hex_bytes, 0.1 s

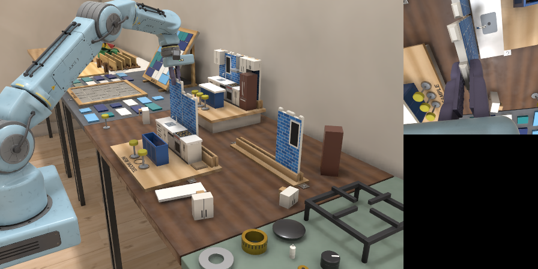R -101 336 1309, 12 97 -22, -88 0 -48, 8. Base. Camera 568, -1 38 92, 100 2 0

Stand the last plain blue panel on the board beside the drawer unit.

7F6805822800800800EB9800800800
